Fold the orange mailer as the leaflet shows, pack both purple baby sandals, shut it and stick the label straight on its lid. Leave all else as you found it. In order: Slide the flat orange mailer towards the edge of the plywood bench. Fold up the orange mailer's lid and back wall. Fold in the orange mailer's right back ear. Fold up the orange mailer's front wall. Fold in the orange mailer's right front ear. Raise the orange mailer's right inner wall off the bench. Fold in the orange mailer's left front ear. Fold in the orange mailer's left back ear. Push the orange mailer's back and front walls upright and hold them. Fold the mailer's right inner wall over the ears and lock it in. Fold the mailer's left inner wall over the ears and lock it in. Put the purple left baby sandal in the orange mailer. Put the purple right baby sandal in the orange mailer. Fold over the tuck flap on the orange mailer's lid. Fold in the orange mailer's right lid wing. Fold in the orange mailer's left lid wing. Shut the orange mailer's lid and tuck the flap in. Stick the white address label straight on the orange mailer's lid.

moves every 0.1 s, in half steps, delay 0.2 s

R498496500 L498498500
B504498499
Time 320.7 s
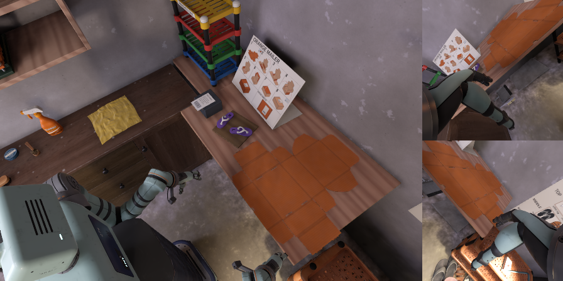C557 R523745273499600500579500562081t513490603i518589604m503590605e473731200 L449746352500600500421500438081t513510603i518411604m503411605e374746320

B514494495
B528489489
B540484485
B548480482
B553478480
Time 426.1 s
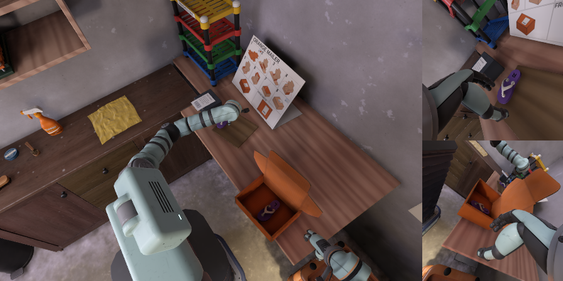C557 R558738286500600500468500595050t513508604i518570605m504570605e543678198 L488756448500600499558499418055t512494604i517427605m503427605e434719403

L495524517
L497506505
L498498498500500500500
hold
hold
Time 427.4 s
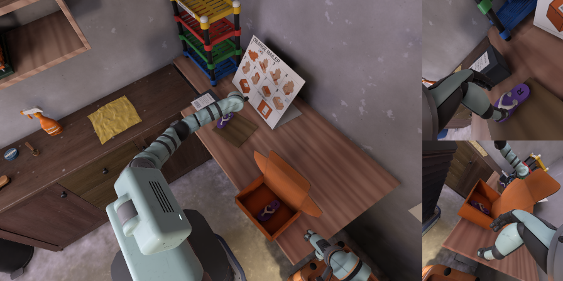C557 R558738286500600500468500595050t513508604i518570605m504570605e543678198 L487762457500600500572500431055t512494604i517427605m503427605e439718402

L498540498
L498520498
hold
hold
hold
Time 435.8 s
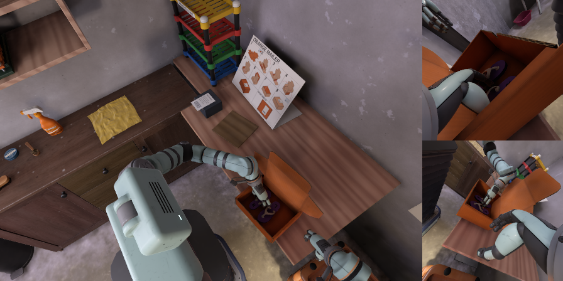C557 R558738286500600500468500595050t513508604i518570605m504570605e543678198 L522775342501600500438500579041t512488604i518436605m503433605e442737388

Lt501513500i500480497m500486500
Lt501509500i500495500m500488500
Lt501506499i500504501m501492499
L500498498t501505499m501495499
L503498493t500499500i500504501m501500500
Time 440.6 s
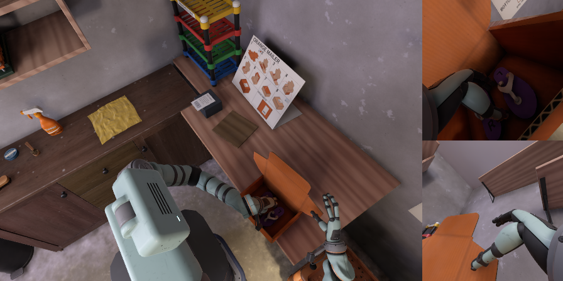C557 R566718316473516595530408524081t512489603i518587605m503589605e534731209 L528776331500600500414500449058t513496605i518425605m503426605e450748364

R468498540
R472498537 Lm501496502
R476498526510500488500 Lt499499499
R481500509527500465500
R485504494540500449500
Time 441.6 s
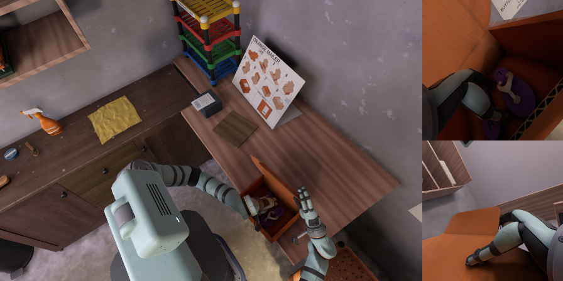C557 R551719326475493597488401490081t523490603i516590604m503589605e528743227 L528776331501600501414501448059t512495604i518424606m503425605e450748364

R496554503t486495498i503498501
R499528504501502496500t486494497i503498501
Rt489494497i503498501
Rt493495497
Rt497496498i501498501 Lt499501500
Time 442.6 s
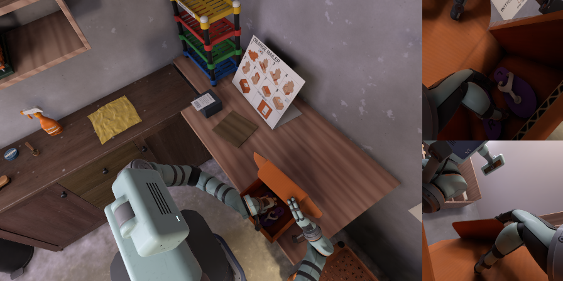C557 R548731325473483595469409475081t507488602i519590604m503589605e527745234 L528776331501600501414501448058t513496604i517426606m504426605e450748364

R527480459t502507501m500495500 Lm501495501
R535492441m500495500
R538498435m500495500
R543504430t500503500m500495500
R549510429498500502500t500503500m500495500 Li501499499
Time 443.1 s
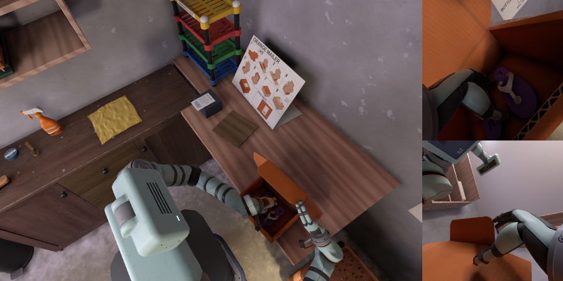C557 R554725317473483595468409475075t512497605i518589604m504581605e529742228 L528776331501600500414501448058t513496604i517426606m504426605e450748364

R549518445491508508500t500503500m500495500
R547524466482516513500t500503500m500495500
R543528489471526519500t500503500m500495500 Lm502494502
R540532507461534523500t500503500m500495500e476508453
R537532516458536525500t500503500m500495500
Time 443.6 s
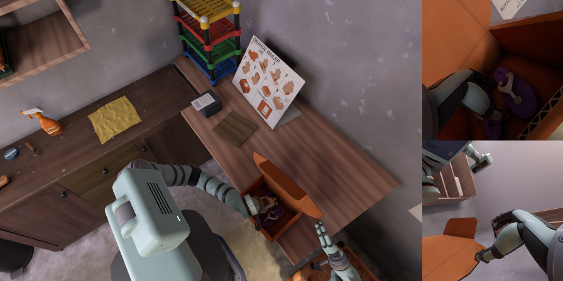C557 R567729301480489597472405483067t512502605i518589604m504574605e531739219 L528776331500600500414500448058t513496604i518425605m503426605e450748364

R538532518458538527500t500503500m500495500
R540534520458538527500t500503500m500495500
R538532518460536527500t500503500m500495500 Lt498500501i500501501
R524520512474524517500t500503500m500495500
R509506505491510506500t500503500m500495500
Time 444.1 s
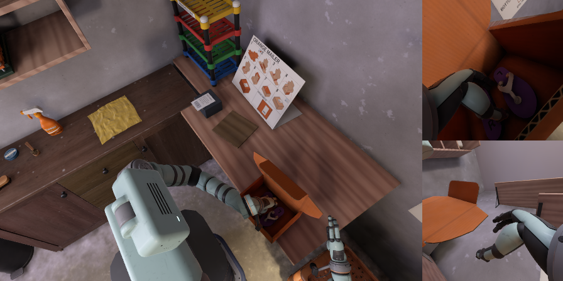C557 R579740304510525596497403526060t512505605i518589604m504567605e526739208 L528776331500600500414500448058t513496604i518425605m504426605e450749364

Rt500503500m500495500 Lm501493502
Rt500503500m500495500 Lt499498500i500503500m500499501
Rt500503500m500495500 Lt500490500i499508500m500504500
Rt500503500m500495500 Lt501480498i499514499m500507499
R499500504t500503500m500495500 Lt501477497i500515499m501508499
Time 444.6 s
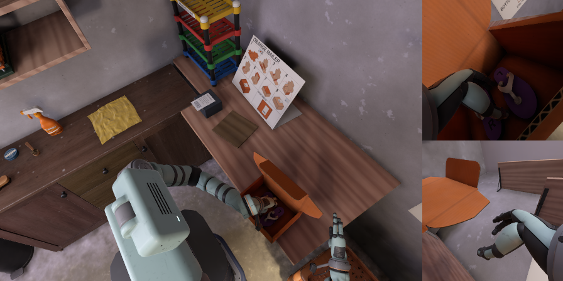C557 R582743305518537591507407536052t512509605i518589604m504559605e525738205 L528776331500600500414500448058t513496605i518425606m503426605e450748364

Rt500503500m500495500 Lt502479498i500514499m501506500
R499498504498500500500t500503500m500495500 Lt502485499i500508500m500500501
Rt500503500m500495500 Lt501495500i500503501m500497501
Rt500504500m500495500 Lt501501500i500500501m500496500
Lt500505500i500498500m500495500
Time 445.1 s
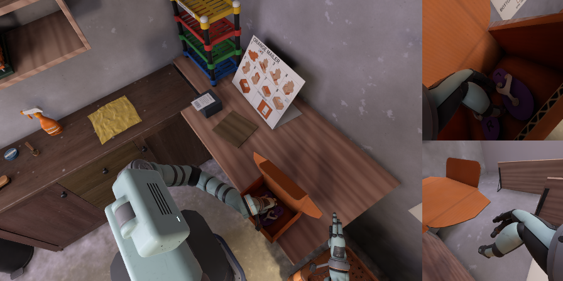C557 R582743306518537591507407537045t512513605i518589604m504552605e526738206 L528776331500600499414500449041t512485604i517432605m504433605e450748364

Rt500504500 Lt500506500i500496500
Rt500504500 Lt500507500m500497500
Rt500504500 Lt500508501i500495501
Rt500504500
R499498504t500504500 Lt500509501i500494501m500498501
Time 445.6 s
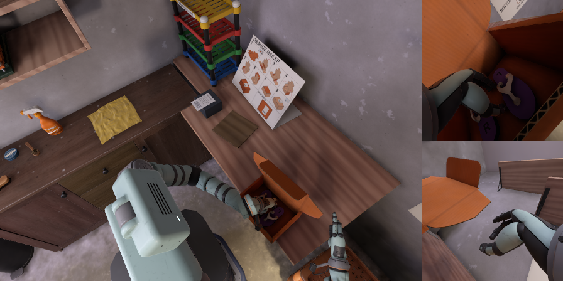C557 R582743306518538591507407537037t513519605i518589604m504547605e526738206 L528776331501600500414500449042t512485604i517433605m504429604e450748364

R494498523t500505500
R486498547t500505500
R480498552 Lt500509501m500499500
R474498541t500505500
R468498514t500505500
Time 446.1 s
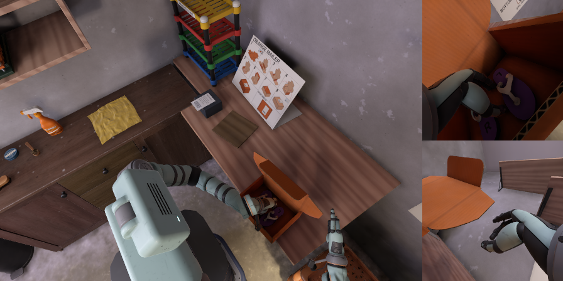C557 R580743312518538591507407537030t513525605i518589604m504547605e526740210 L528776331501600500414501449045t513487604i517433605m504427605e450748364

R463498486 Li500493500
R459496474t500504498i500492502m500498499
R457496475t502518492i500481503m500494497
R456496479t504530483i500471502m500489494
R453496484t505531481i500472500m500489494
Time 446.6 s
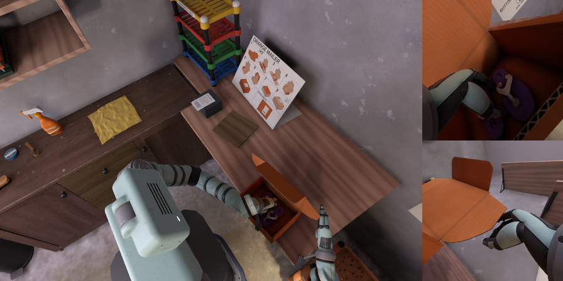C557 R570743311518538591508407537022t513531604i517585605m504546605e520742204 L528776331500600499414500449050t512491605i517432605m504426605e450748364

R450496490t503519487i500481498
R448496495t501508497i500485495m501497499
R450494502t500501502i500489496m500501501
R451494512t499499503i500493497m500503502
R455496524t499497503i500496499m500503502
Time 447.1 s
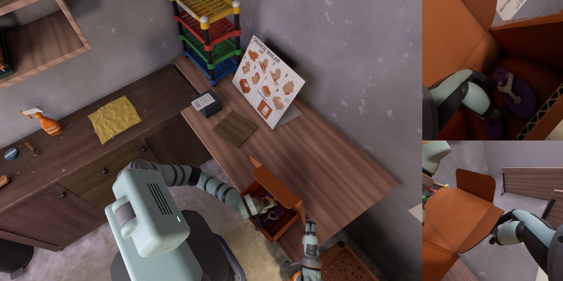C557 R557742307518538591508407537000t516557591i517559606m504535599e512744197 L528776331500600499414500449050t512492605i517432605m503426605e450748364

R461494533t499495504i500498499m500503502
R471494542t499494504i500499499m500503501
R480492548t499493504i500499499
R491492552
R499494555t500498501i500498500
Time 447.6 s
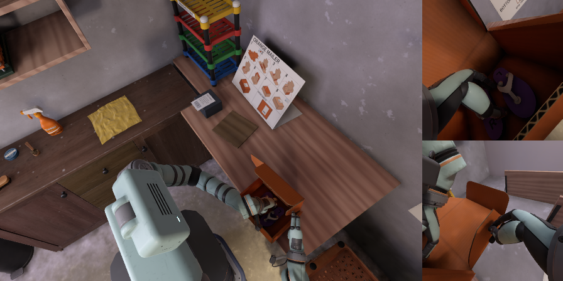C557 R548741314518538591508407537000t516556594i517560605m504538601e509747200 L528776331500600499414500449050t512491605i517432605m503426605e450748364

R509494553t500501500m500499500
R513494551t499494504i501504501m500502502
R520496547t498487507i501510501m500505503
R526498546500500500500t498483508i501513501m500507503
R522498533t498488505i500510501m500505502
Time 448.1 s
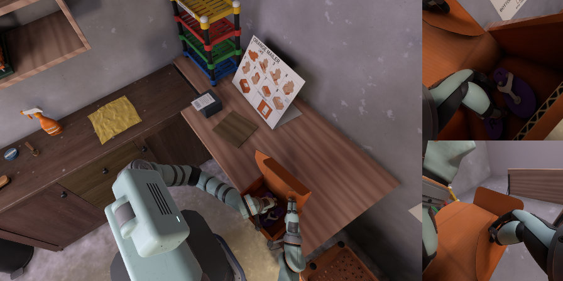C557 R548740327518538591507407537000t515553596i517559605m504539602e514750212 L528776331500600499414500449050t512491605i517432605m504426605e450748364

R513498516t500503498i500498500m500500499
R493498493t500509495i500492499m500499499
R473498472t502521487i500482497m500495497
R464500457t502519488i500484497m500494497
R461500450t502517488i499486497m500493497
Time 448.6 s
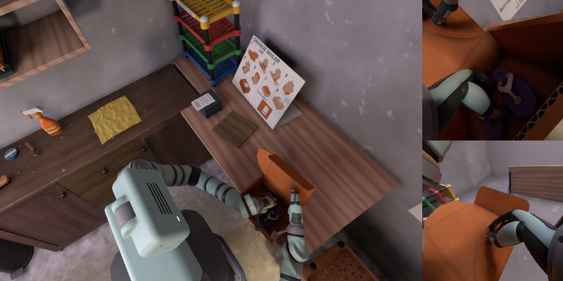C557 R550740332518537591507407537000t515546599i518564605m504542602e516750215 L528776331500600499414500449050t512491605i517432605m504426605e450748364

R458498446t501506496i499493498m500498499
R458498446t497477510i500510501m500510505
R472498464i501498501
R488500488
Rt499489504i500495500
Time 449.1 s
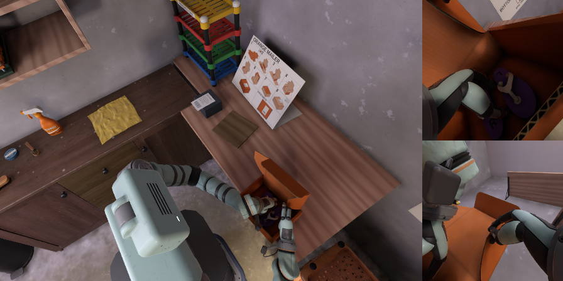C557 R539740318518538591508407537000t514548598i517561605m503540602e506750201 L528776331500600499414500449050t512491605i517432605m504426605e450748364

Ri500494500
Ri500494500
hold
Ri500494500
R502500502i500495500
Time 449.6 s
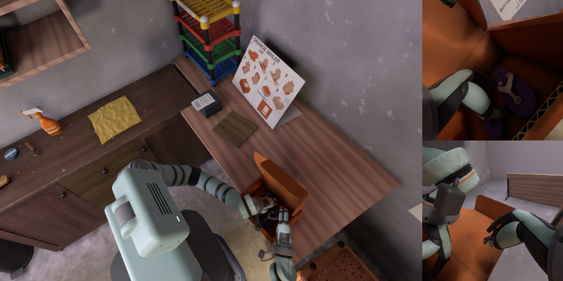C557 R539740317518537591507407537006t513532605i518553606m504547605e506750201 L528776331500600499414500449050t512491605i517432605m504426605e450748364

hold
hold
R496498490475506506500t500498500i500500499m500502501 L496496503502500502500t500504500
R491498481450512515500t500493500i500506500m500507501 L496470503m500499501
R488496476442516518500t500487500i500512500m500513500 L490438504502506498500t500504500i500496500
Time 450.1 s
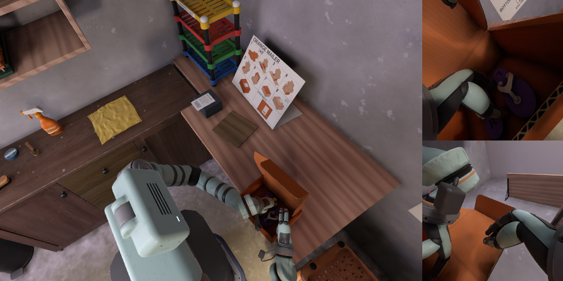C557 R539740317518540590508408539003t513532605i518548606m504547605e509747198 L528775331500600499414500449051t513492605i517431605m504426605e450749364

R485498472440516518500t500483500i500517501m500517500 L481418505502510498500t500504500i500497500m500498500e509486515
R483500474440516518500t500483500i500517500m500516500 L473410507500514500500e517476526
R486502480440516518500m500512500 L469412511500516500500e511484518
R490504490439512521500 L462430529500518500500m500499500
R493506497439510523500 L454452540500520502500
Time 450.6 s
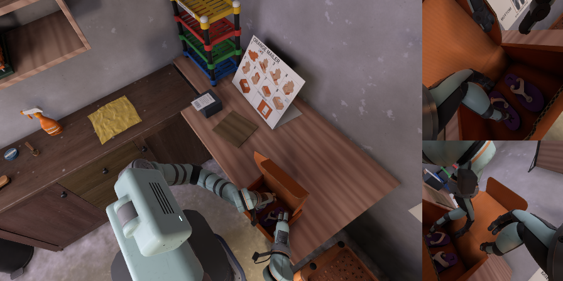C557 R536742310518580558528440575035t513516605i518563606m504564606e528725194 L525760332501600500411501455061t512497605i517424605m504424605e452747366

R494506501439510525500 L467474530
R492506501443510524500 L486492513502504500500
R494502499464506516500
hold
hold
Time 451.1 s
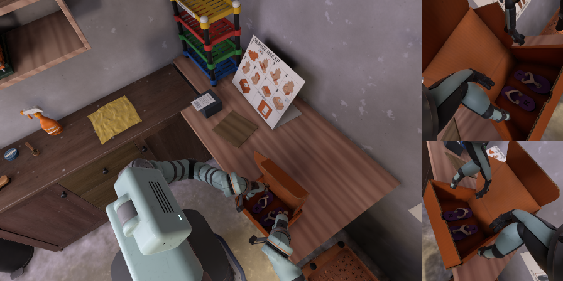C557 R534745307502600505543494590047t513510605i518569605m504570605e547710213 L517749338501600501406501466062t512498605i517424605m504423605e448746371

hold
hold
hold
R496498501
hold
